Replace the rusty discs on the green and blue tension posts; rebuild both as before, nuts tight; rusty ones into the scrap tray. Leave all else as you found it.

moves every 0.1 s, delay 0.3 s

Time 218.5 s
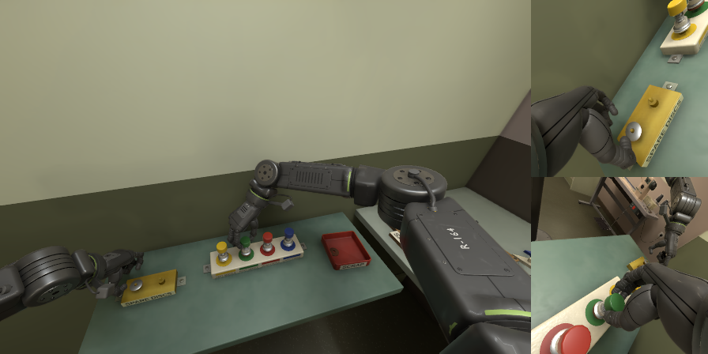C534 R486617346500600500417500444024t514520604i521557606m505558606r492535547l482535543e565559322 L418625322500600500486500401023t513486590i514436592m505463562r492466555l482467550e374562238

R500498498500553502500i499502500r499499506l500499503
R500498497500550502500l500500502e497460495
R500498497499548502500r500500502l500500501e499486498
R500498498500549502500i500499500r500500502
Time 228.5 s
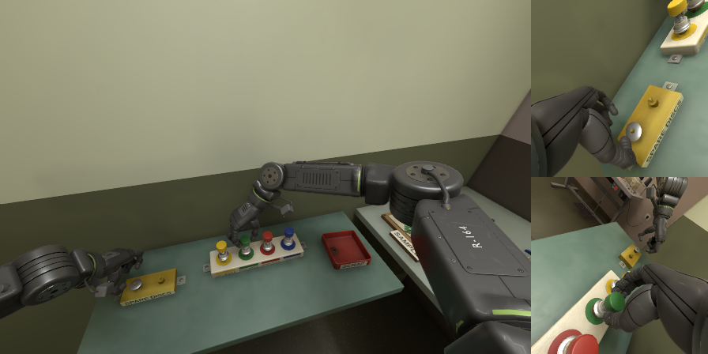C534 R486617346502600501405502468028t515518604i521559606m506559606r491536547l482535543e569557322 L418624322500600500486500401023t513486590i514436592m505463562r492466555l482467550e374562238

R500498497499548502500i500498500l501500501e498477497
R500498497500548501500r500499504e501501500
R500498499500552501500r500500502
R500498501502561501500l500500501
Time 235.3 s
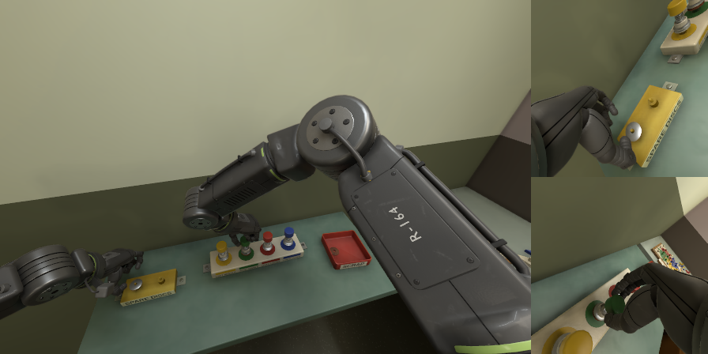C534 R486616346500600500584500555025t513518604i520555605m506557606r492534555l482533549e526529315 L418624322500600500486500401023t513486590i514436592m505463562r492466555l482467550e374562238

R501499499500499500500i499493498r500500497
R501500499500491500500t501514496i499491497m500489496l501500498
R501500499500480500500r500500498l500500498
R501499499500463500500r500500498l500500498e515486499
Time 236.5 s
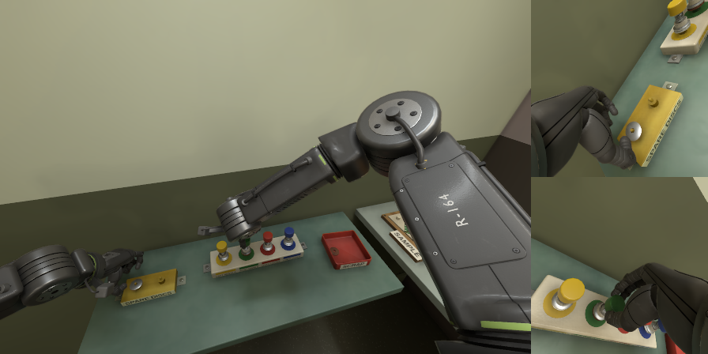C534 R486616346501600499496502600020t513521604i520554605m505555606r492534549l482533544e547529319 L418624323500600500486500401023t513486590i514436592m505463562r492466555l482467550e374562238

R502500499500443502500
R502499500500450502500t500514496r500501499l500501500e512501497
R501499501501454502500e515523501
R501500501500453502500e518549504
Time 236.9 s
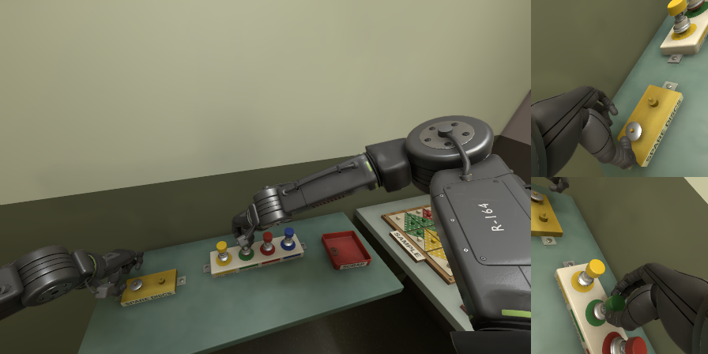C534 R486616345502600499426502567020t513522604i520554605m505555606r491535548l482534543e568537319 L418624322500600500486500401023t513486590i514436592m505463562r492466555l482467550e374562238

R502500501500451502500
R502500501499444501500
R502499500498438501500
R502499500498440502500t497514496r500501499
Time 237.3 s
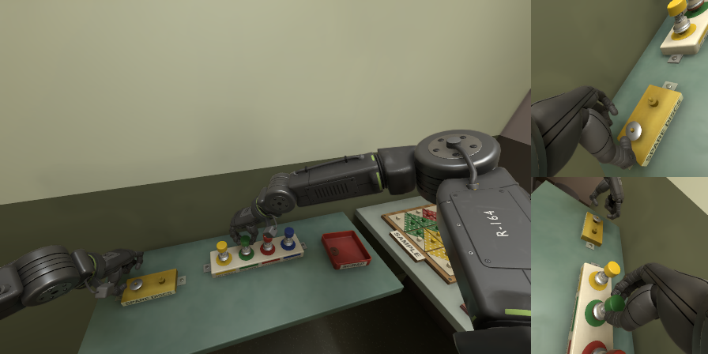C534 R486616346502600501402502519020t514521604i520554605m505554606r491535547l482535543e573542319 L418624323500600500486500401023t513486590i514436592m505463562r492466555l482467550e374562238

R501499500497448502500t497512497m500491497e465520508
R501499500498466502500t499505499i499496499m500496499
R501499500499485501500t501500500i500501500m500499500r500499500
R501499500499503500500t500499500m500501500
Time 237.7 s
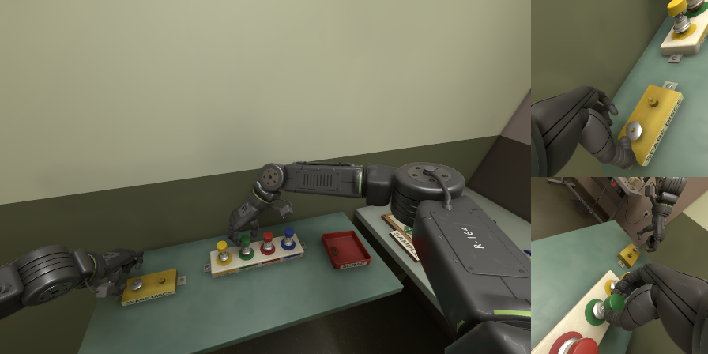C534 R486616346501600501410502455020t515522604i520555606m505555606r491536547l482535543e570557322 L418624323500600500486500401023t513486590i514436592m505463562r492466555l482467550e375562238

R502500500499515500500t499498500i500501500m500501500e510495498
R502500500500532500500t499498500i500502500m500502499
R501500499501549499500t500496500i500503500m500503499
R501500499500558500500t499497500i499506499m500506499r500498502l501498502e528469491
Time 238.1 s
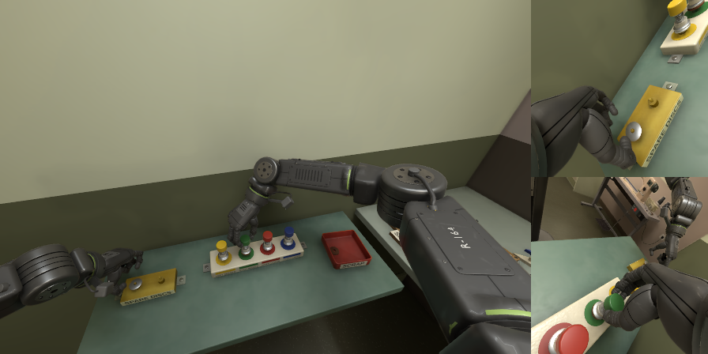C534 R486616346500600500419500441024t516520604i521557606m505557606r492535547l482535543e564559323 L418624323500600500486500401023t513486590i514436592m505463562r492466555l482467550e374562238

R501498498500558501500i499504499m500504500r500499505l500499502
R500498498500555502500t498499500i499502500m500502500l500499505
R500498497500551502500r500500503l500500503e498463495
R500498496499549502500t499500500i500499500r500500502e500489498
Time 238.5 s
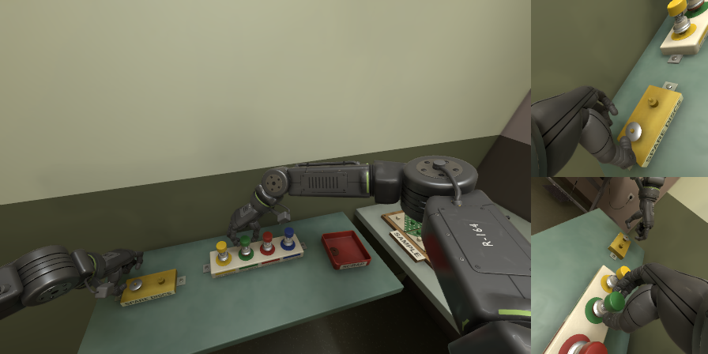C534 R486617346502600501401502490032t515517604i520562605m505561605r492534548l482534544e572554321 L418624322500600500486500401023t513486590i514436592m505463562r492466555l482467550e374562238

R500498497500549502500r500500502l500500501e501507501
R500498500501556502500l500500501
R499498502502564501500r500500502l500500501
R498497502502570501500l500500501e462506511
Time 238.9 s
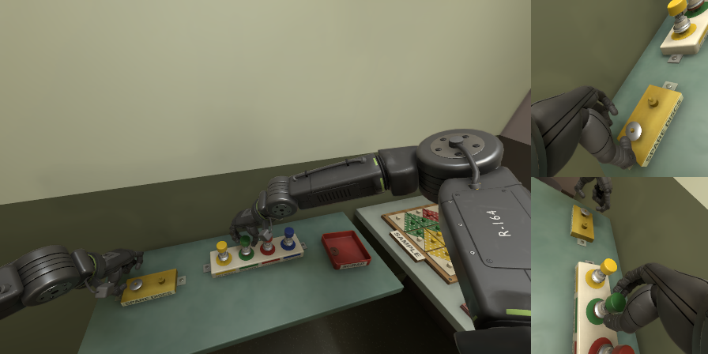C534 R487617345502600499411502546033t513516604i520562605m505562605r492534553l482534547e573542319 L418624323500600500486500401023t513486590i514436592m505463562r492466555l482467550e375562238

R498498501502572501500e445488509
R499498500502573500500r500500501l501499501e430471504
R501499500502573499500l501499501e420462496
R502498500502573498500e416461488
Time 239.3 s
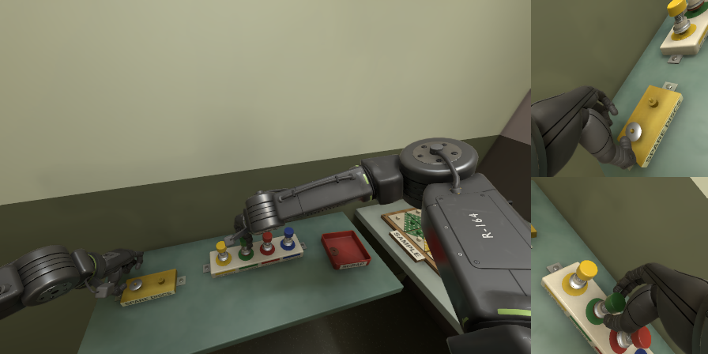C534 R486617345501600498462502593033t513517604i520562605m505562605r492534555l482534549e568546321 L418624323500600500486500401023t513486590i514436592m505463562r492466555l482467550e374562238

R502497500502572498500t500502500i500498500m500497500e419468482
R501496500502563499500t500505500i500495500m500495500e432476480
R500496499501550499500m500495500e447485481
R500497499501532500500t500501500i500495500m500494500e466492487
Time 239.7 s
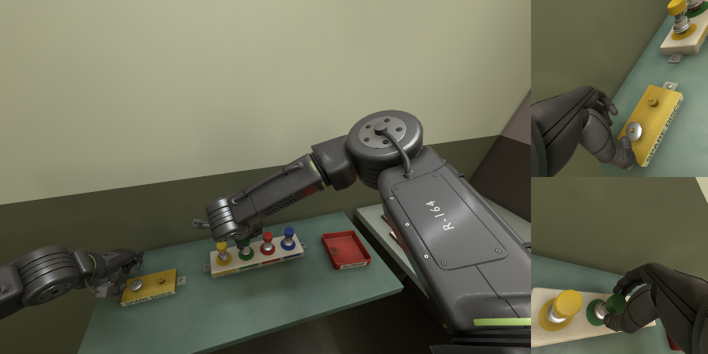C534 R486617346500600499541501591033t513517604i520562605m505562605r492534556l482533550e546536321 L418624323500600500486500401023t513486590i514436592m505463562r492466555l482467550e375562238

Rt500498500i500495500m500494500
R501499500500506500500i500495500m500499499
R500499499t500499500m500500499
Rt500506499m500495498r500500499
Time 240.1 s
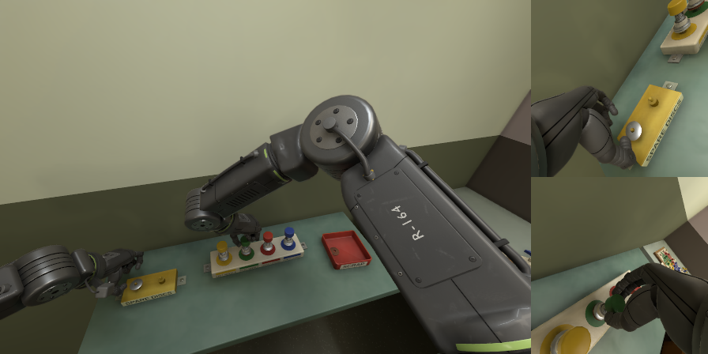C534 R486616346500600500582500557025t513519604i520556605m506557606r492534556l482533550e527529315 L418624323500600500486500401023t513486590i514436592m505463562r492466555l482467550e375562238

Rt501512498i499496498m499492498r500500498l500500498
Rt501516496i499493497m499490497r500500497
R501500499500495500500l501500498
R501500499500484500500i499492498m500490497r500500498l501500498
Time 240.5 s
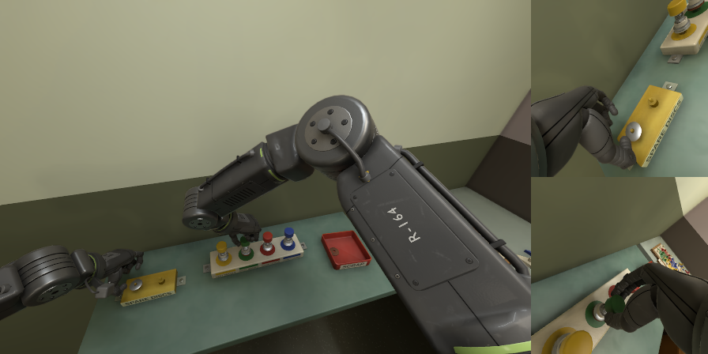C534 R486616346500600500584500555023t513520604i520554606m506556606r492534555l482533550e525529315 L418624322500600500486500401023t513486590i514436592m505463562r492466555l482467550e374562238

R501499499500469500500m500490496r500500498
R501499499500452500500t500509498i499494498m500492497r500500498l500500498e529489504
R501500499499439500500r500500498l500500498e549498511
R501500499499432501500t500512497m500492497r500500498e564508515
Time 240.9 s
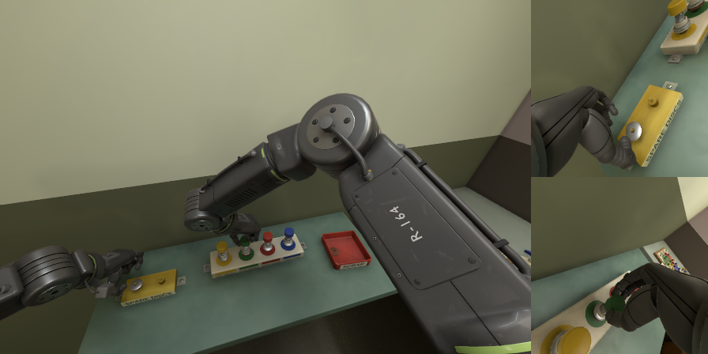C534 R486616346500600500578499563020t513522604i520554605m505555606r492534552l483533547e526528315 L418624322500600500486500401023t513486590i514436592m505463562r492466555l482467550e375562238

R501500498499429501500t500514497i499494499m500491497r500500498l500501498e578525517
R501499498500428501500t500515496r500501498e582534513
R502499498501428501500i499493498e578535506
R502499499501428501500l500501499e565529499
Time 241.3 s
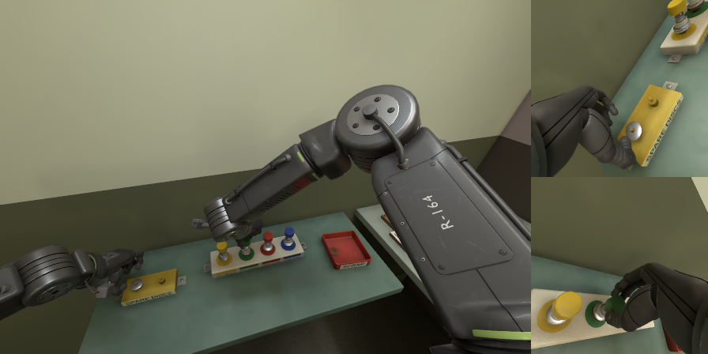C534 R486616346501600499522501598021t513521604i520553605m505555605r492533550l482533545e539527317 L418624323500600500486500401023t513486590i514436592m505463562r492466555l482467550e375562238

R502500499501432501500r500501499
R502500499500440502500
R502499500500448502500e513498496
R502499501500453502500e513515500
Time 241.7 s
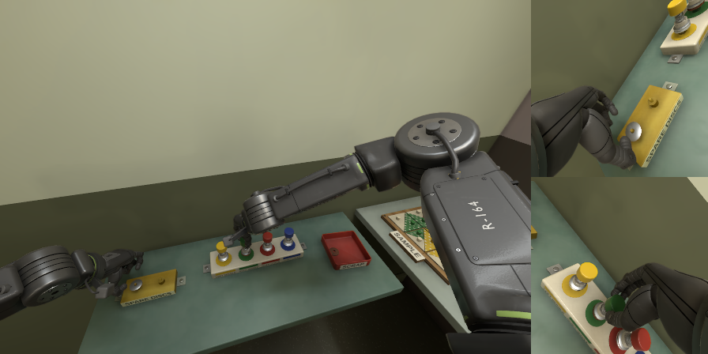C534 R486616345502600499444502583020t513521604i521554605m505555606r492534548l482534543e563536320 L418624322500600500486500401023t513486590i514436592m505463562r492466555l482467550e374562238

R501499501500453502500t501513497i498492498m500489496r499501499e516542504
R501499501500452502500e515557505
R502500501499447502500
R502500501499439501500
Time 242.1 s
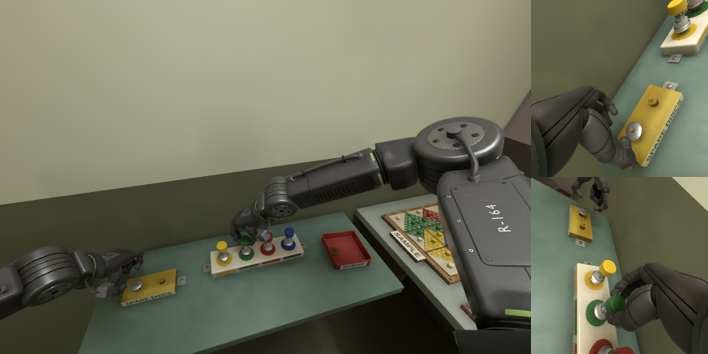C534 R486616345502600500407502536020t513522604i521554605m505555606r492535548l482535543e571537319 L418624323500600500486500401023t513486590i514436592m505463562r492466555l482467550e375562238

R502499500498438502500
R502499500498445502500e465520509
R502499500498460502500t498507498i499495499m500495498
R501499500499480501500t500501500i500499500m500499500
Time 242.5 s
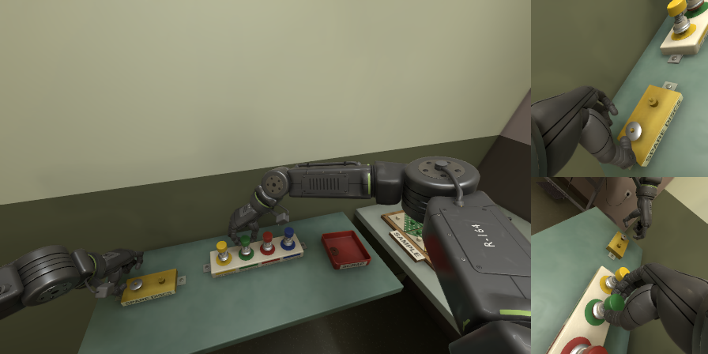C534 R486616346502600502403503476020t515522604i520555606m505555606r491536547l482535543e573554321 L418624323500600500486500401023t513486590i514436592m505463562r492466555l482467550e374562238

R501499500499498501500t500499500i500501500m500501500
R501500500499511500500t500498500i500501500m500501500
R502500500499526500500t499498500i500502500m500501500e517492497
R501500499500544499500t500497500i500502500m500502500
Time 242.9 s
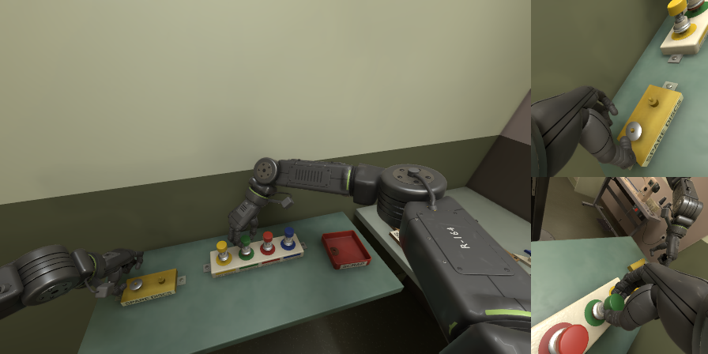C534 R486616346500600501421501438022t516521605i520556606m505556606r491536547l482535543e564559323 L418624323500600500486500401023t513486590i514436592m505463562r492466555l482467550e375562238

R501499499500556500500t499496500i499506499m500506499r500499502l500499502
R501499498500559501500t498498500m500505499r500498505l500499504e520463492
R500498498500556502500i499502499m500503499r500500504
R500498497500552502500t498500500r500500502e497458495
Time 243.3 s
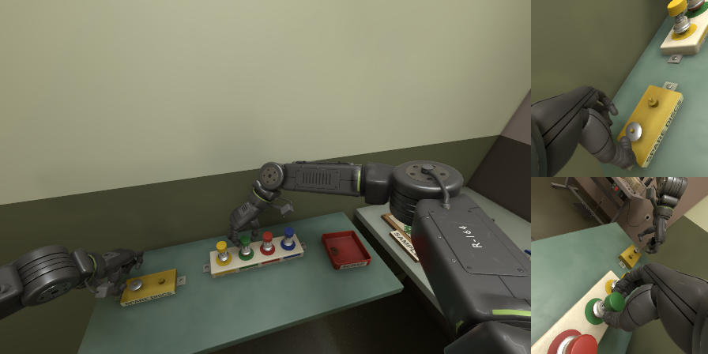C534 R486616346502600501405502468028t515518604i521559606m505558606r491536547l482535543e569557322 L418624322500600500486500401023t513486590i514436592m505463562r492466555l482467550e374562238

R500498497499550502500i500499500r500500502l500500501e500481497
R500498497500549502500l500500501e501502500
R500498499501554501500l500500501
R499498501502561501500r500500502l501500501
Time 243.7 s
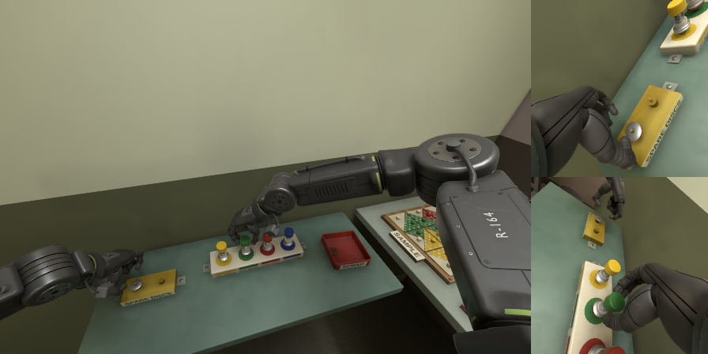C534 R486617346502600500405502530033t513517604i520562605m505562605r491535551l482534547e573544319 L418624323500600500486500401023t513486590i514436592m505463562r492466555l482467550e374562238

R499497502502568501500l501500501e467507510
R499497501502572501500r500500502l500500501e451496510
R499498500502573501500l500500501e434478506
R500498500502573500500e422465499
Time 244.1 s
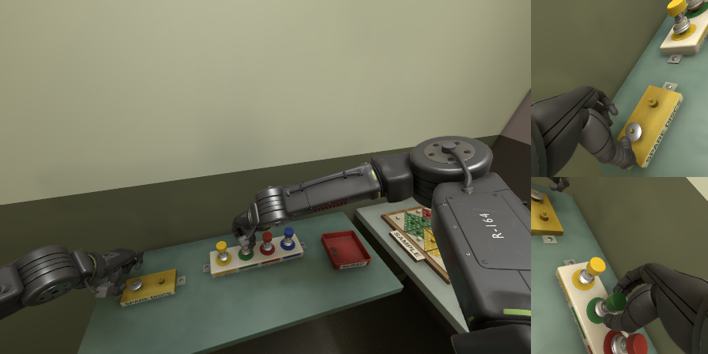C534 R486617345502600498439502580033t513517604i520562605m505562605r491534554l482534548e572545320 L418624323500600500486500401023t513486590i514436592m505463562r492466555l482467550e374562238

R501498500502573499500e416460490
R502497500502573498500l501499501e417464483
R501497500502566498500t500505500i500496500m500496500e427474480
R500497500501554499500e442483481
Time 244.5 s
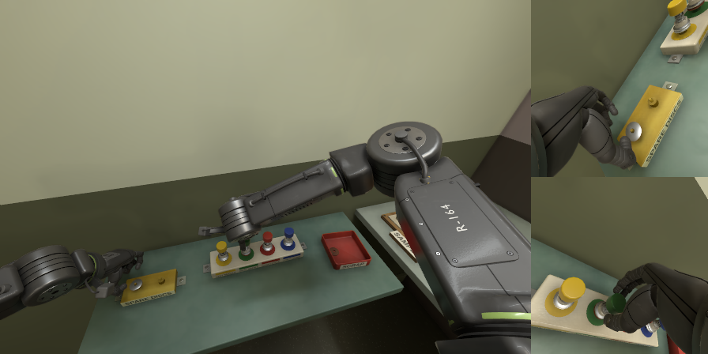C534 R486617345499600498516502599033t513517604i520562605m505562605r491534555l482534549e554540322 L418624323500600500486500401023t513486590i514436592m505463562r492466555l482467550e374562238

R500497499501537500500t500505500i500496500m500496500e460490485
R500497499500520500500t500499500i500496500m500496500
R501498500500509500500t500499500i500496500m500496500
Ri500496500m500501500
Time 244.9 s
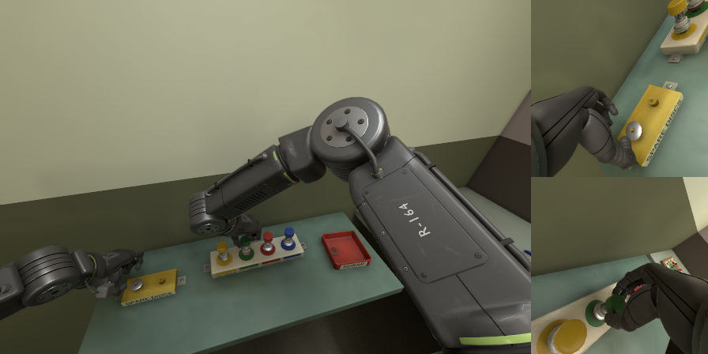C534 R486617346500600500576500565026t513520605i520559605m505559605r491534555l482533550e531530317 L418624323500600500486500401023t513486590i514436592m505463562r492466555l482467550e375562238

Rt500504500i500499500m500499500
Rt501510498i500498499m500496499r500500499l500500499
R501500498500497500500r500500497l500500498
R501500499500487500500t501507498i499497499
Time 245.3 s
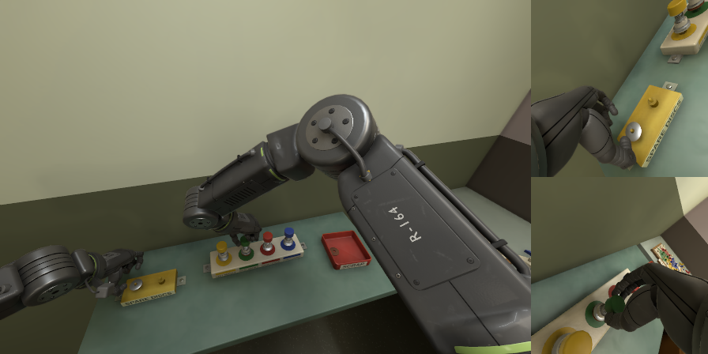C534 R486616346500600500584500555025t512519605i520555605m505558605r491534555l482533550e526529315 L418624323500600500486500401023t513486590i514436592m505463562r492466555l482467550e375562238

R501500499500474500500t500507498i499496499m500495498l501500498
R502500499500457500500t500509498i499495499r500500498l501501498
R502500499500442500500r500500498e543496509
R501499499500433500500t500511497r500500498l500500498e559503513
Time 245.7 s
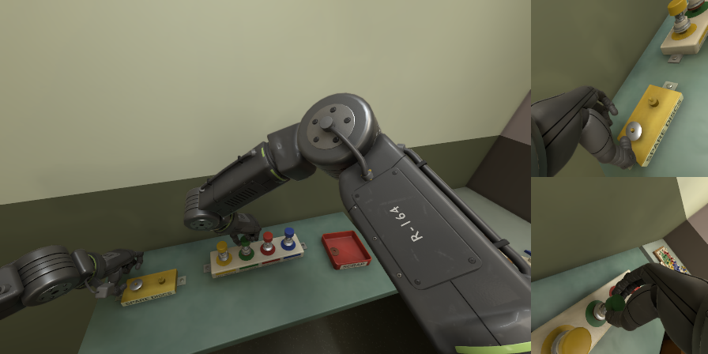C534 R486616346500600500579500561022t513522604i520556605m505557605r491534553l482533548e526528315 L418624323500600500486500401023t513486590i514436592m505463562r492466555l482467550e375562238

R501499498499430500500t500513496i500495498m499495498r500500498l500500498e574520517
R501499499500429501500t500514496i500494498m499494498r500500498e582532515
R501499499500428501500r500501498l500501498e582537509
R502499500501428501500t499513497r500501498e571530501
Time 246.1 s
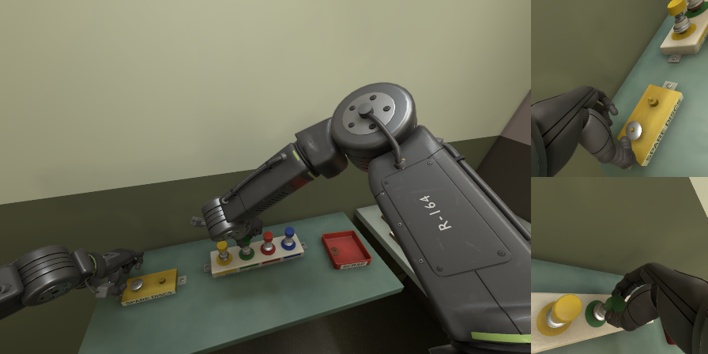C534 R486616346501600500528500596021t513521604i519555605m506556605r492534551l482533546e537526317 L418624323500600500486500401023t513486590i514436592m505463562r492466555l482467550e375562238

R503499500501430501500e555520496
R502499500501437502500
R502499500500445502500e516497495
R502499501500451502500e513507498
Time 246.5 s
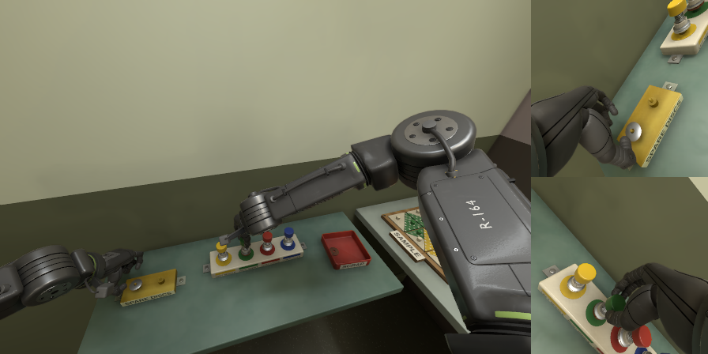C534 R486616345502600499450502586021t513522604i520555605m505556605r492535548l482534544e562535320 L418624323500600500486500401023t513486590i514436592m505463562r492466555l482467550e374562238

R501499502501453502500e516532502
R500499502500452502500e516556505
R501499502500449502500
R502499501499441502500
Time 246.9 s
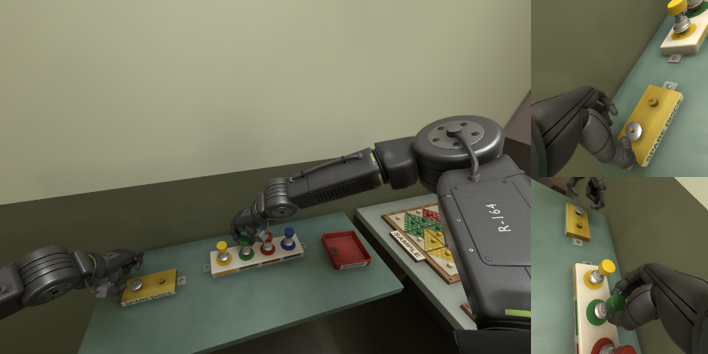C534 R486616345502600499408502540021t512523604i521555605m505557605r492535548l482534543e571537319 L418624323500600500486500401023t513486590i514436592m505463562r492466555l482467550e375562238

R501499500498438502500
R500498500498446502500e471525507
R500497500498460503500e473510506
R500497500499473502500t497512496i498492498m501494498r500501499l500501499
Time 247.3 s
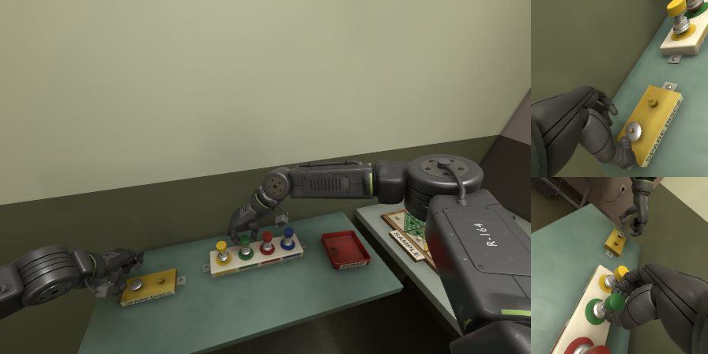C534 R486616346502600501402503481020t514523604i521556605m505556605r492535548l482534543e573553321 L418624323500600500486500401023t513486590i514436592m505463562r492466555l482467550e374562238

R500497499499482501500
hold
R500497500500495500500
hold
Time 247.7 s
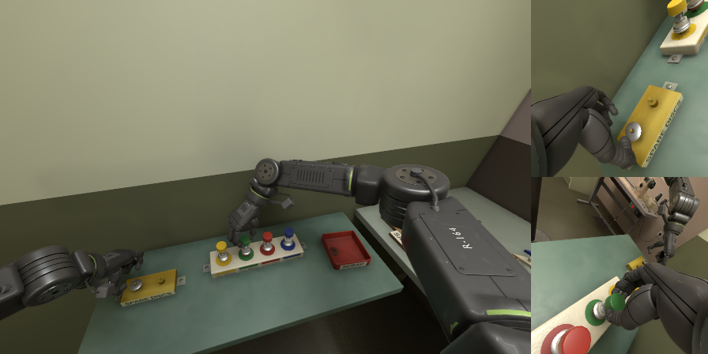C534 R486616346500600500420500440021t513523604i521556605m505556605r492535547l482535543e565559322 L418624323500600500486500401023t513486590i514436592m505463562r492466555l482467550e374562238

hold
hold
R501499499
hold
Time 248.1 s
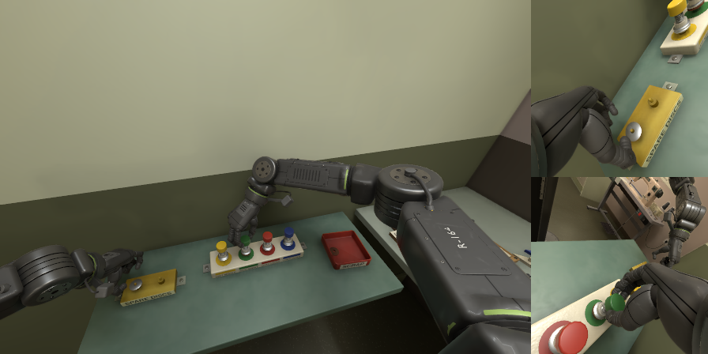C534 R486616346500600500424500435021t513523604i521556605m506557605r492536547l482535542e563559323 L418624323500600500486500401023t513486590i514436592m505463562r492466555l482467550e374562238

hold
hold
R501499499500500500500
hold
Rt501512497
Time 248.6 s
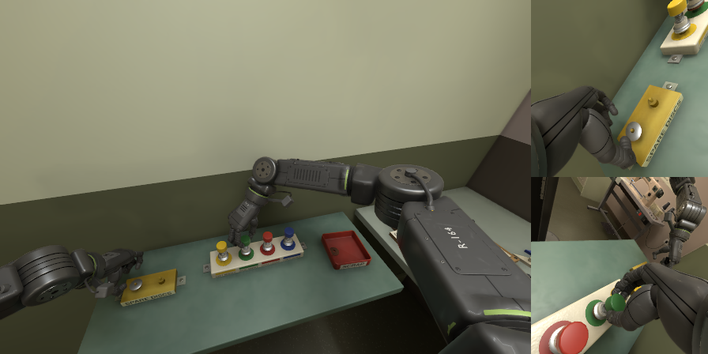C534 R486616345500600500424500435021t512523604i521555605m506557605r492536547l482535542e563559323 L418624323500600500486500401023t513486590i514436592m505463562r492466555l482467550e374562238

hold
Rt502511497i498494498
R500499500500502500500t501505499i499497499m500497499
R500498500500506500500t499500500i501500500m500501500
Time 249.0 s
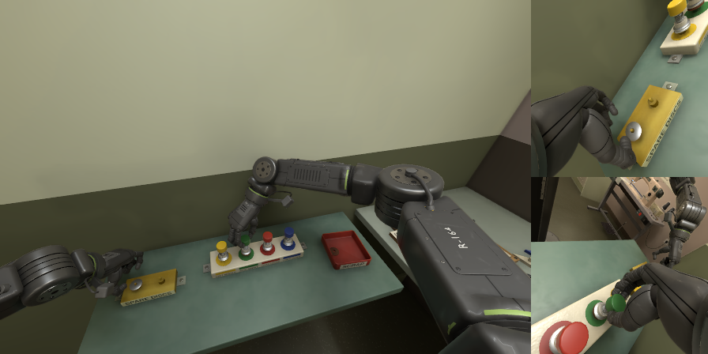C534 R486616345500600500424500435021t511523604i520555605m506557605r492536547l482535542e563559323 L418624323500600500486500401023t513486590i514436592m505463562r492466555l482467550e374562238

R500498501500511500500t499499500i500501500
R500499500500518500500t499499500i500502500m500502500
R501501500500532500500t499498500i500502500m500502500
R501501500500549500500t500497500i500503500m500504500e529480492
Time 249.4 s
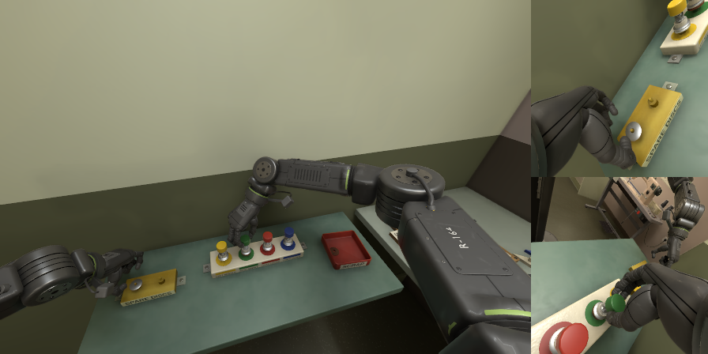C534 R486616345500600500422500438023t511521604i521556605m506558605r492536547l482535542e563559323 L418624323500600500486500401023t513486590i514436592m505463562r492466555l482467550e374562238

R501500500501558500500m500503500
R501499498501558501500
R500498497500555502500
R500498497499551502500i500501500r500500501l500500501e502469495
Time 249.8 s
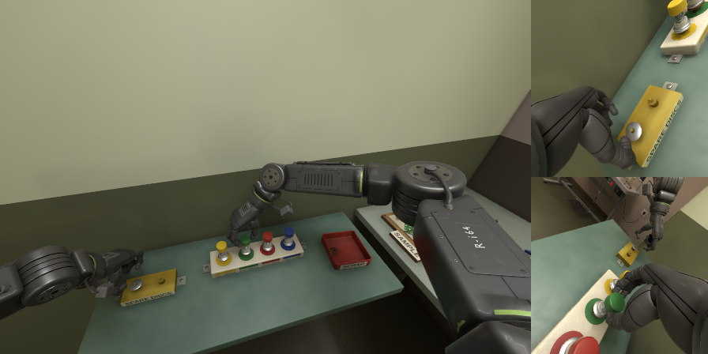C534 R486616346502600500404502473029t510519604i521559605m506561605r492536547l482535542e570557321 L418624322500600500486500401023t513486590i514436592m505463562r492466555l482467550e374562238

R500498497499550502500t501499500i499501500r500497503l500498504e502491498
R500499498500551502500i499501500r500498505l500499503
R500498500501558502500t502499500r500499503l501499505
R499497501502565502500i500501500r500500502l501499503
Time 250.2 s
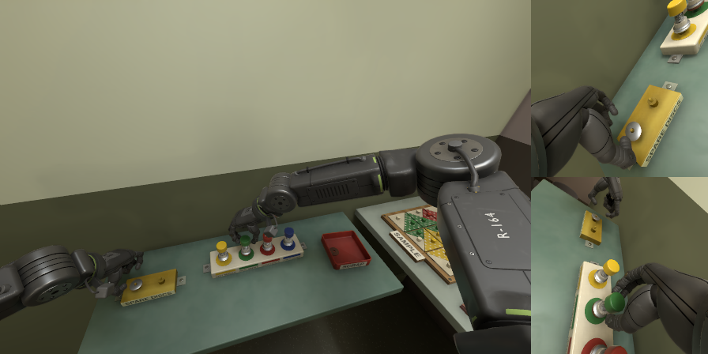C534 R487616346502600500406502534031t511518604i521561605m506562605r492536548l482535543e574544319 L418624323500600500486500401023t513486590i514436592m505463562r492466555l482467550e374562238

R498497501502570501500r500500502l500499503e460503511
R498498501502573500500e440483509
R499498500502573500500r500500502e425465503
R501498500502573499500r500500502l501500501e417457494
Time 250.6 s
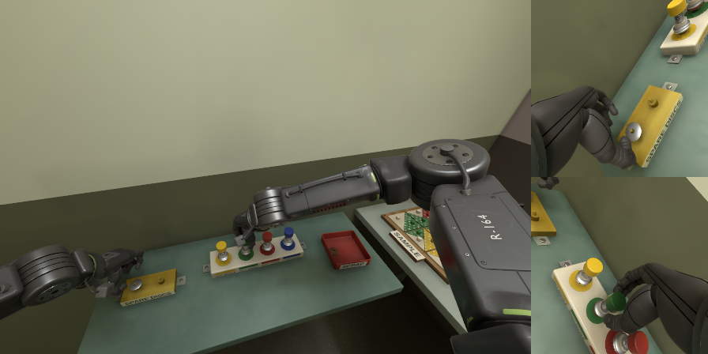C534 R486616345501600498446502584032t513517604i520562605m506562605r492534552l482533548e572546320 L418624323500600500486500401023t513486590i514436592m505463562r492466555l482467550e374562238

R502497500502573498500e415459486
R502497500502572498500t500502500i500498500m500497500r500500502e418467480
R501496500502562498500t500504500i500496500m500495500r500500501e433479480
R500497500501548499500i500496500m500495500e450488483
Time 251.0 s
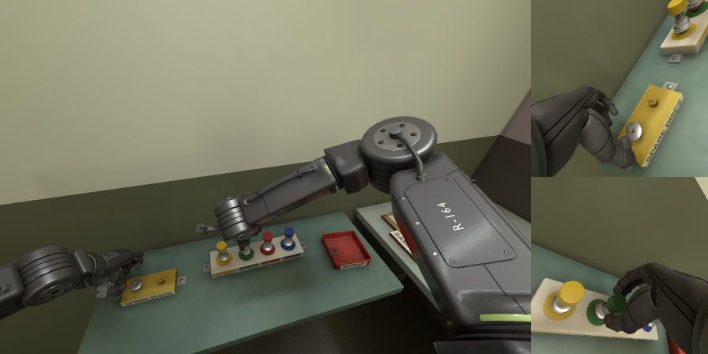C534 R486617345499600498524502597033t513517604i520562605m506562605r492533554l482533550e552538322 L418624323500600500486500401023t513486590i514436592m505463562r492466555l482467550e375562238

R500497499501530500500t500504500i500496500m500495500
Rt500499500i500496500m500495500
R501499499500506500500i500496500m500499500
Ri500495500
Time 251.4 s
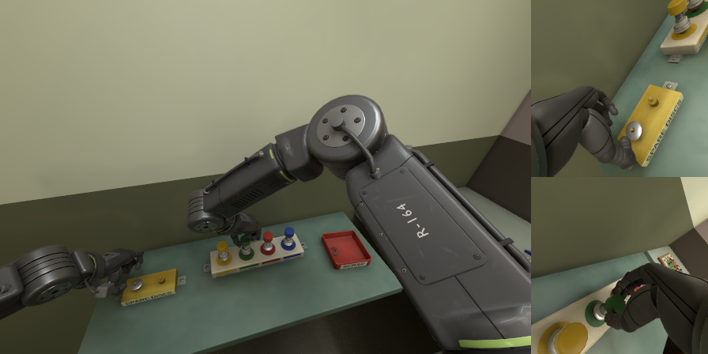C534 R486616346500600500579500562026t513520604i520558605m506557605r492533555l483533550e530529316 L418624323500600500486500401023t513486590i514436592m505463562r492466555l482467550e375562238

Rt501505500i500499500m499496499
R500499499t501510498i499497499m499494498r500500498l500500498
R500499499500494500500t501507499i499498499m500495498
R501499499500483500500t500507499i499496499m500495498r500500497l500500498
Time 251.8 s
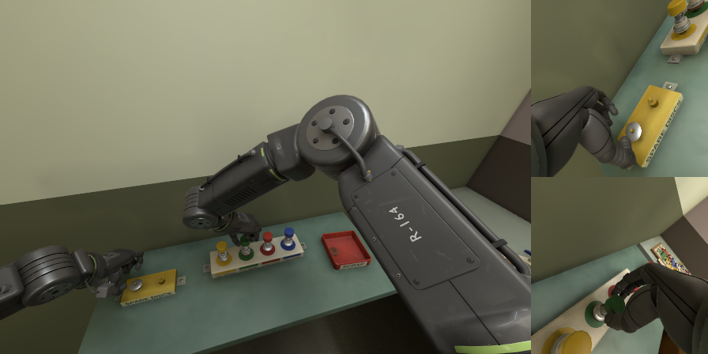C534 R486616346500600500584500554024t512519604i520555606m506556606r492533555l483533550e526529315 L418624322500600500486500401023t513486590i514436592m505463562r492466555l482467550e375562238

R501499499500467500500t500508498i499495498m500494497l500500498e513486498
R502500499500450500500t500509498m500493498r500500498e530489504
R501499499500438500500m500494498r500500498l501500498e548497510
R501499499499431500500r500500498e565509515
R501500498499429501500t496510497r500500498l500501498e579526517
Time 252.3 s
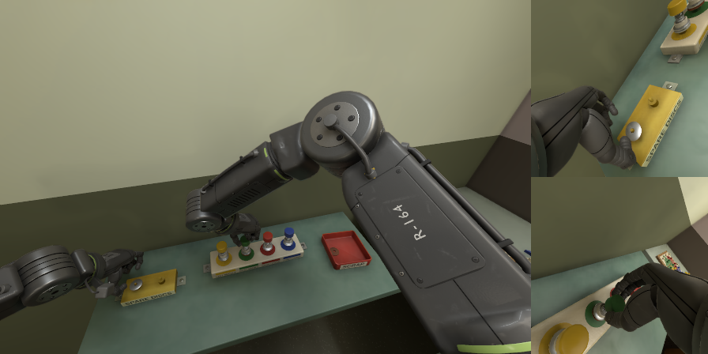C534 R486616346500600500574500567022t513521604i520555605m505555605r492533552l482533548e528527315 L418624322500600500486500401023t513486590i514436592m505463562r492466555l482467550e375562238

R501499498500428501500t494511497i500496499m500494498r500500498l500500498e584536513
R502499498501428501500t491511497i500495499m500492497l500500498e578535506
R504499499501428501500t491511497r499501498l500501499e565529499
R503499499501432501500t490511497e546515495
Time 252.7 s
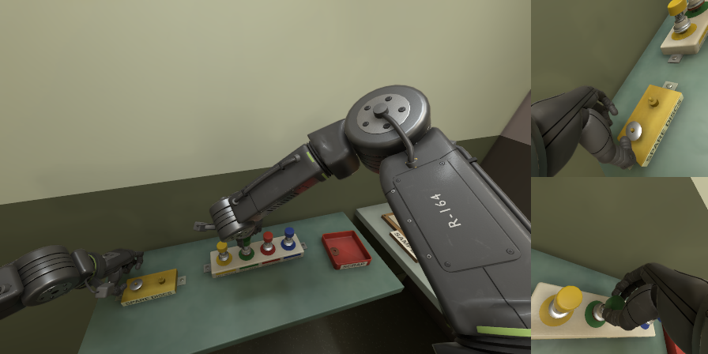C534 R486616346501600499510501599020t519522604i519554604m505555605r492533550l483533545e546528318 L418624323500600500486500401023t513486590i514436592m505463562r492466555l482467550e375562238

R504499500500441502500m500490496l500501499
R504499502500448502500t488509497r500501499l500501499e514499496
R502499502500453502500m501491497e513516500
R501499502501453502500i499493498m501490496r500501500e518543503
